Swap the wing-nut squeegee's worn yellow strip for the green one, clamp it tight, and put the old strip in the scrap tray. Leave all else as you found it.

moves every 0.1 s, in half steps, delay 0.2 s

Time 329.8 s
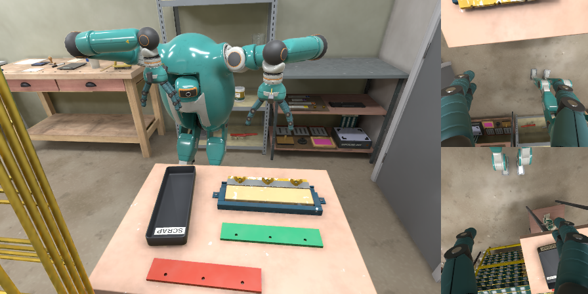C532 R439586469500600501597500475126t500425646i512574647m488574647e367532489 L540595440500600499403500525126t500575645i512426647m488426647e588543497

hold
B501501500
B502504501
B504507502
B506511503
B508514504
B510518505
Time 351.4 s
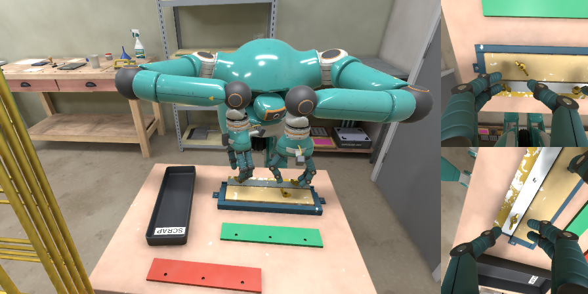C532 R510611395501600500540499408042t500470646i512529646m488529646e438547416 L547610384501600500402501520042t500530646i512471647m488471647e619561396

L515500516500574500500
L514500515501574502500
L511502514503568501500
L510502512503560501500
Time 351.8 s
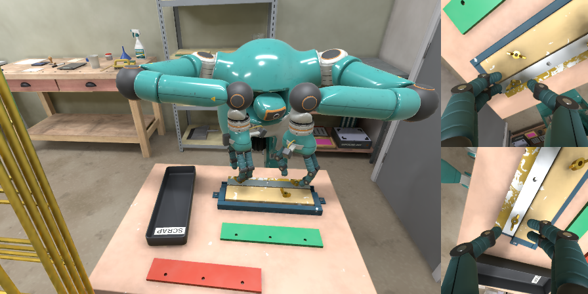C532 R511611396500600500538500407042t500470646i512529646m488529646e439547415 L550610387501600499429501570042t500530646i512471647m488471647e623561397

L508504509500542500500
L505506504500524500500
L501504502
hold
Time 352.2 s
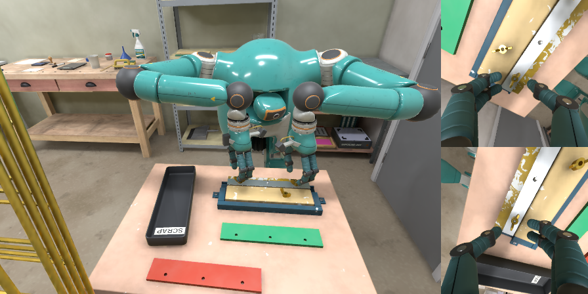C532 R511611396500600500538500408042t500470646i512529646m488529646e439547415 L553611390500600500461500592042t500530646i512471647m488471647e626561398

L500500500500500500500
hold
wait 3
R499510498t500509500i500492500m500492500 L500510500500498500500t500491500i500509500m500509500
R501520497500498500500t500512500i500488500m500488500 L500520500t500488500i500513500m500512500
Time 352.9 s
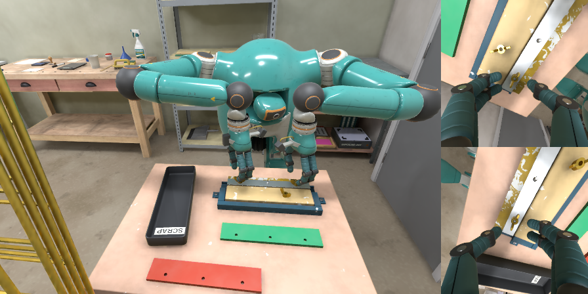C532 R511611396500600500538500408042t500470646i512529646m488529646e439547415 L553611390500600500463500593042t500530646i512471647m488471647e626561398

R501526497500496500500t500512500 L499524498500498500500t500488500i500513500m500512500
R499526498500496500500t500511500i500488500m500488500 L499524498500498500500t500494500i500505500m500505500
R500522500t500508497i500495498m500495498 L500520500500498500500t500491497i500507498m500507498
R502514499500496500500t500503500i500498500m500498500 L500516500500496500500t500497500i500504500m500504500
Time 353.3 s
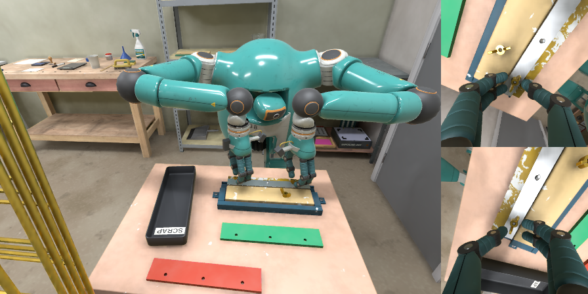C532 R510615395500600500540500408021t500481646i512519646m488519646e439549415 L553615390500600500461500592020t500519646i512482647m488482647e626563398

R502508499500480500500t500505498i500497499m500497499 L500508500500480500500t500493498i500506498m500506498e503498501
R501504497500460500500t500515494i500489496m500489496 L501504497500460500500t500484493i500513495m500512495
R502502496500438500500t500517492i500487495m500487495 L502500496500438500500t500480490i500515493m500515493
R504500495500420500500t500516492i500487495 L504500495498420501500t500488494i500507497m500508497
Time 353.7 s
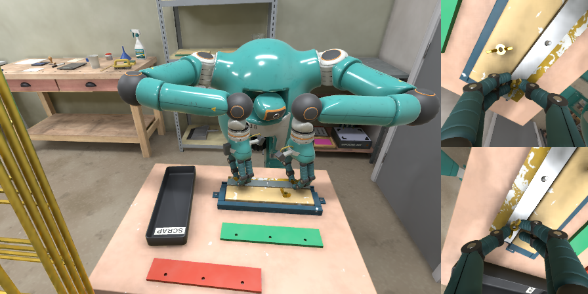C532 R511618395500600500550500413011t500486645i512514646m488514646e439551414 L553618390500600500451500587010t500514645i512488646m488486646e626565398

R506500494500412500500i500487495m500494498e503496498 L506500494497412499500t500489495i500502499m500510496
R507500496500412500500t500515493i500485495m500496499 L507500496499412498500t500488494m500511496
R508500497500412500500t500516493m500496499 L507500496500410500500t500486493i500504499m500513495
R508500497500410500500t500515493 L508500497500410500500t500486494
